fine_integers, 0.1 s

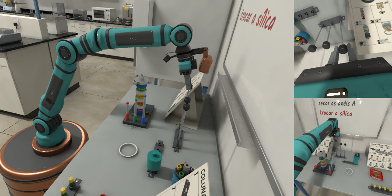R 934 -87 268, 30 -3 -95, 10 100 0, 26. Camera 855 -831 588, -12 87 -49, 98 18 7
93448,-8716,26776,1410,28361,-168,2613

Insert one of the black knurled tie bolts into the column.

92082,-8019,31286,1351,28377,-151,1833
